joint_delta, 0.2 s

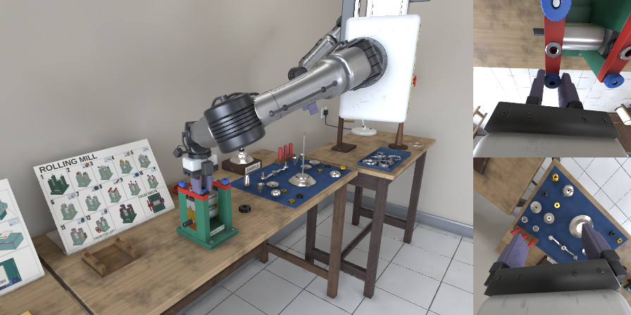R joints -42 121 12 125 96 -71 12, 326 -422 320, -31 -21 -93, -57 82 0, 94. L joints 61 63 -85 109 71 -75 -156, 444 346 205, 0 0 -100, -39 -92 0, 26. Torso joints 488. Base. Camera -94 1131 625, 44 -84 -32, -89 -46 -2

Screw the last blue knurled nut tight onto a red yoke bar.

R501500500500500499499500 L504498494499500502401474 B500500500
